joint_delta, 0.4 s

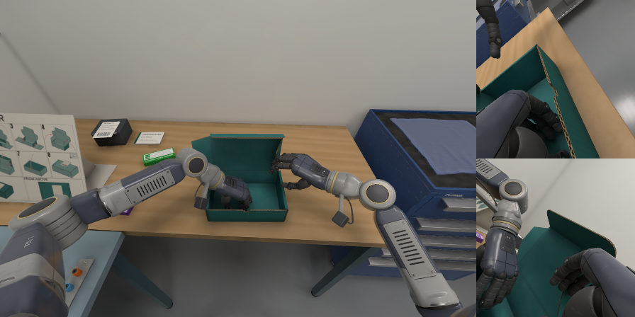R joints 77 38 -79 105 97 -49 -54, 491 -126 136, 40 54 -74, 44 60 67, 42, tips 15 19 124, 21 75 125, 4 76 125, -12 75 121, -28 78 110. L joints 31 66 -88 85 88 -60 -40, 459 4 18, 0 0 -100, -5 100 0, 22, tips 13 -29 125, 21 -66 126, 5 -65 126, -12 -66 122, -28 -69 109. Torso joints 582. Base. Camera 111 -1 587, 71 0 -70, -1 -100 0

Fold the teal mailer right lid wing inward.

R584529465571472444564499t500500500i500500500m500499499r499501500l500500500 L499543535518526453522505t501501500i500492502m499499500r500500500l500500500 T499 B500500500
